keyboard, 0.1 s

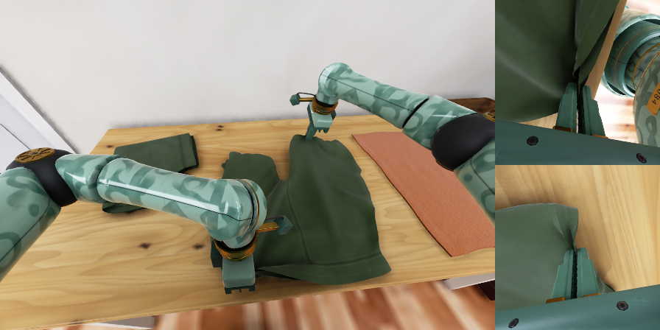R 220 382 517, -3 98 19, 4 -19 98, 3. L -14 422 90, 3 98 -19, 9 -19 -98, 4. Base. Head -6 46. Camera 1235, 0 72 70, 100 0 0

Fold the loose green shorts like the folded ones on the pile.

R> d1 f7 w3 i1 L> x4
